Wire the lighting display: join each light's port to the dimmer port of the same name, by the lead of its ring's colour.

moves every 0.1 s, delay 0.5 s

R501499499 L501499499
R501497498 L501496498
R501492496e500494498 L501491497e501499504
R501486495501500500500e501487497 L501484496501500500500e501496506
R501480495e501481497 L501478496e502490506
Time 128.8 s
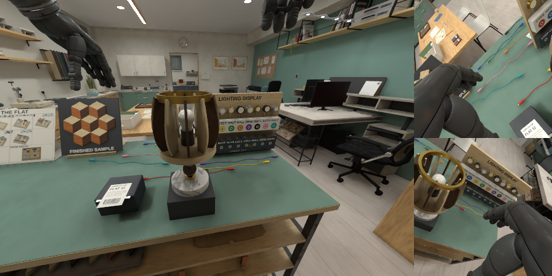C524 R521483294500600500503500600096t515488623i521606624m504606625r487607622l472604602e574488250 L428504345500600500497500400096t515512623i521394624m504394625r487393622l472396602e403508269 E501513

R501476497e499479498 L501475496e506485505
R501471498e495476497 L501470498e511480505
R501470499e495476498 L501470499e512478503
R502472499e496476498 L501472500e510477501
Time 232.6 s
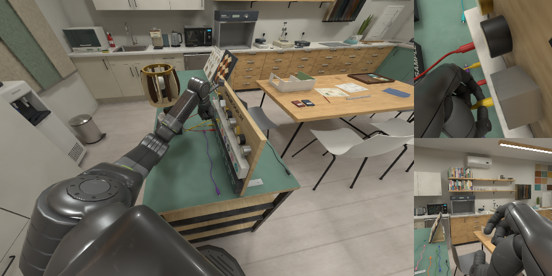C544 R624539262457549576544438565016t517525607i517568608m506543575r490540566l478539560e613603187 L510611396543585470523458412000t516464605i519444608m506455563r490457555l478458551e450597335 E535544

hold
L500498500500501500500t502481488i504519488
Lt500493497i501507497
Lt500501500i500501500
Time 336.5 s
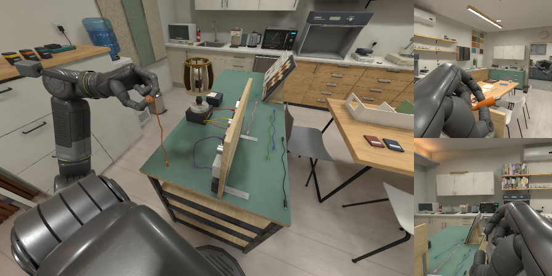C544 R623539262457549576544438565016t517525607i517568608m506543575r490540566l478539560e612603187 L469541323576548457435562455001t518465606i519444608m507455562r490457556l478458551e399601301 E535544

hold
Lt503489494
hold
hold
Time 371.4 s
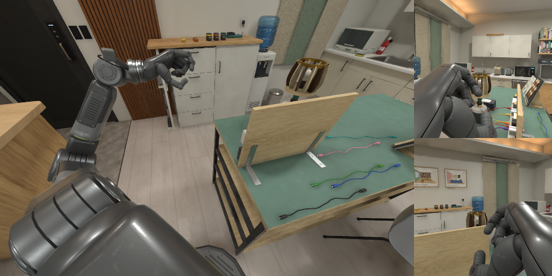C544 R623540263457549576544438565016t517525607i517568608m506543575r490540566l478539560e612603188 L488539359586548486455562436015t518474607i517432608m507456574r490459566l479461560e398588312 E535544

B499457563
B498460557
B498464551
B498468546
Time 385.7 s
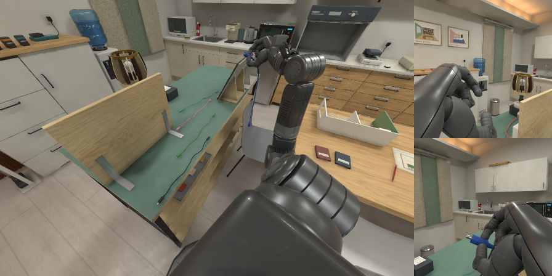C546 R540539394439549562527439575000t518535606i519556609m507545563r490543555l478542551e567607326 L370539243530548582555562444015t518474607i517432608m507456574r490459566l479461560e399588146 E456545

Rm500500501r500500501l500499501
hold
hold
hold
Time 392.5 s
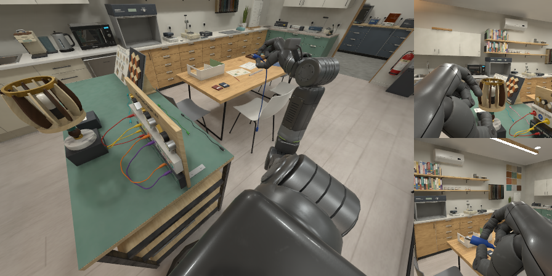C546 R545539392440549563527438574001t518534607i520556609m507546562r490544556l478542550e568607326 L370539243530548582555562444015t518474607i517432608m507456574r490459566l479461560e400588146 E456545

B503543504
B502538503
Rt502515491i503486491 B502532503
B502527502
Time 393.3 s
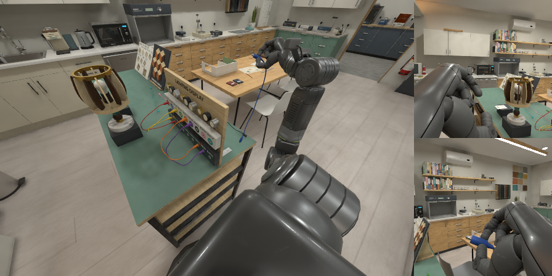C546 R545539392440549563527438574001t518535607i518556609m507546562r490544556l478542550e568607326 L370539243530548582555562444015t518474607i517432608m507456574r490459566l479461560e400588146 E456545

B500503496
B501506489
B502510482
B503515475
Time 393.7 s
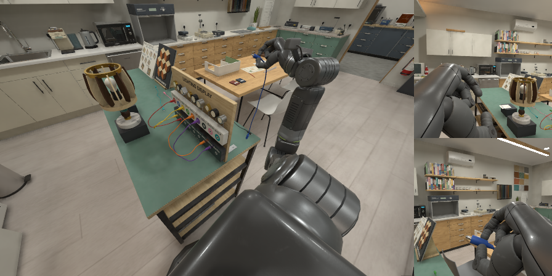C546 R546539393440549563527438574001t518535606i519556609m507546562r490544556l478542550e568607326 L370539243530548582555562444015t518474607i517432608m507456574r490459566l479461560e400588146 E456545

B503520468
B504523462
B505527455
B506530449
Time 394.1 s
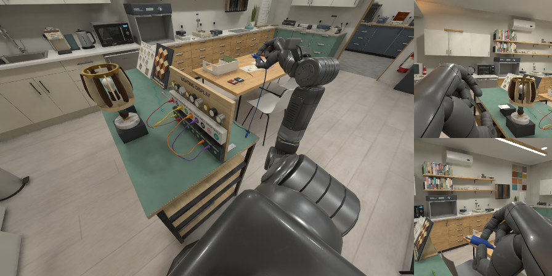C546 R545540392440549563528439574001t518535606i519556609m507546562r490544556l478542550e566607325 L370538243530549582555562444015t518474607i517432608m507456574r490459566l479461560e398588145 E456545

B506533443
Rt502516491i503485490 B507537437
B508540433
B509542430
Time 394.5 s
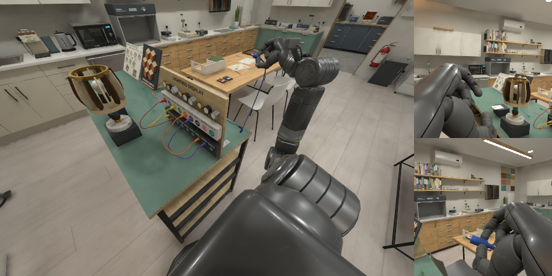C546 R545539392440549563528438574001t518535606i519556609m507546562r490544556l478542550e567607326 L370539243530548582555562444015t518474607i517432608m507456574r490459566l479461560e399588146 E456545

Rt502518490i503484489 B510545424
B510546421
Rt502517491i503484490 B510548418
Rt502514492i502487492 B511549417
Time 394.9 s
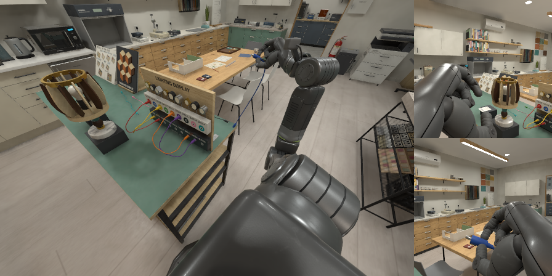C546 R545539392440549563528438574001t518535607i519556609m507546562r490544556l478542550e567607325 L370539243530548582555562444015t518474607i517432608m507456574r490459566l479461560e398588146 E456545

B511550414
Rt502515492i502486491 B511551414
Rt502514492 B511551413
Ri502487492 B512551413
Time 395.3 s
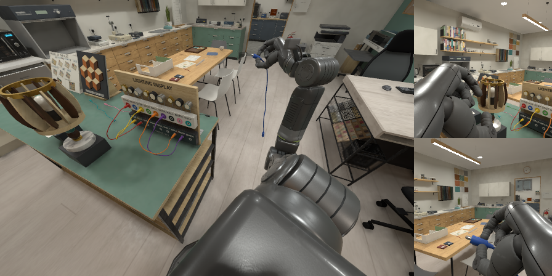C546 R545539392440549563527438574001t518535607i519556609m507546562r490544556l478542550e567607326 L370539243530548582555562444015t518474607i517432608m507456574r490459566l479461560e399588146 E456545

Rt502515492i501486491 B512550414
Rt502514492i502487492 B511550415
Rt502515491i503486491 B511549417
Rt502516491i503485490 B510547421
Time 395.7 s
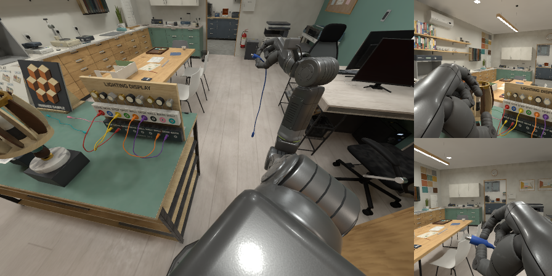C546 R545539393440549563528438574001t518534607i520556609m507546562r490544556l478542550e567607326 L370539243530548582555562444015t518474607i517432608m507456574r490459566l479461560e398588146 E456545

Rt502518490i504484489 B509545424
B509543427
Rt502517490i503485490 B509541430
Rt502514492i503487492 B508537436
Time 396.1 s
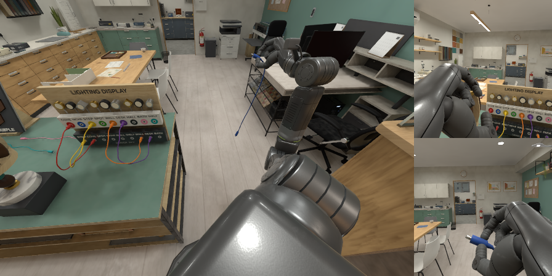C546 R545539393440549563527438574001t518535607i518556609m507546562r490544556l478542550e567607326 L370539243530548582555562444015t518474607i517432608m507456574r490459566l479461560e399588146 E456545

B507534441
B506531448
B505529452
B504524459
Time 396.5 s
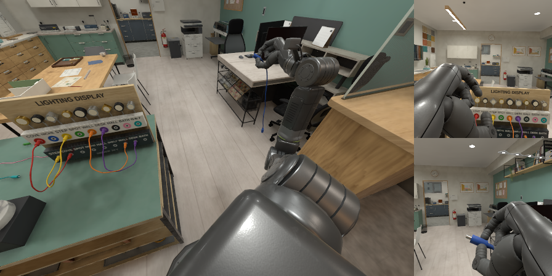C546 R545539392440549563527438574001t518535607i518556609m507546562r490544556l478542550e567607326 L370539243530548582555562444015t518474607i517432608m507456574r490459566l479461560e399588146 E456545

B503520466
B503516473
B502512480
B501508486
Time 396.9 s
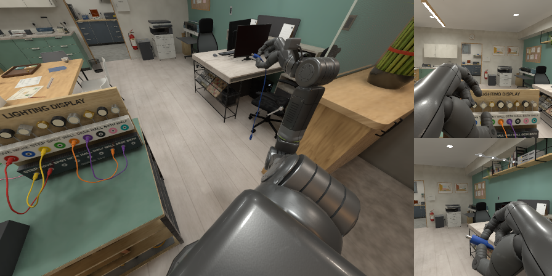C546 R545539392440549563527438574001t518535607i518556609m507546562r490544556l478542550e568607326 L370539243530548582555562444015t518474607i517432608m507456574r490459566l479461560e399588146 E456545

hold
B501503499
B502507501
B503514501
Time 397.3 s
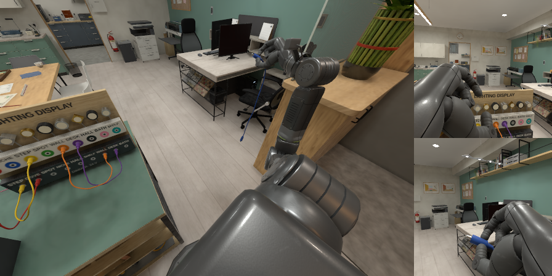C546 R545539392440549563527438574001t518535607i518556609m507546562r490544556l478542550e568607326 L370539243530548582555562444015t518474607i517432608m507456574r490459566l479461560e399588146 E456545

B504521502
Rt501516491i503485490 B505527503
Rt502518490i504484489 B507533503
B508538504
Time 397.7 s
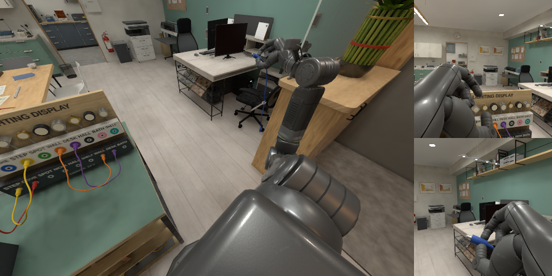C546 R545540392440549563528439574001t518535607i518556609m507546562r490544556l478542550e566607325 L370539243530548582555562444015t518474607i517432608m507456574r490459566l479461560e398588145 E456545

Rt501514492i503486491 B509543504
Ri503487492 B510548505
B511552505
Rt501514493 B511556506
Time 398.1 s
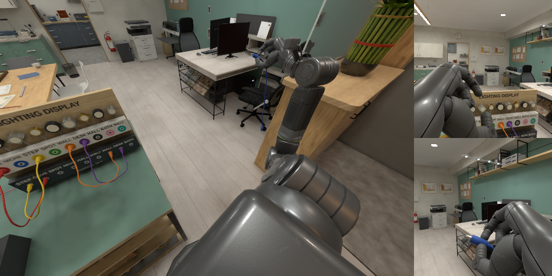C546 R545539392440549563527438574001t518535607i519556609m507546562r490544556l478542550e567607325 L370539242530548582555562444015t518474607i517432608m507456574r490459566l479461560e399588145 E456545

B512561506
B513564506
B514566506
B514567507
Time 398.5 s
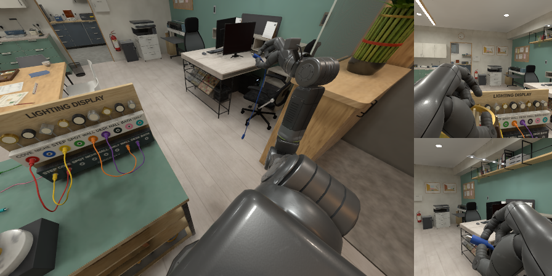C546 R545540392440549563528438574001t518535606i518556609m507546562r490544556l478542550e567607325 L370539243530548582555562444015t518474607i517432608m507456574r490459566l479461560e399588145 E456545

B514570507
B514570507
B514570507
B514569507
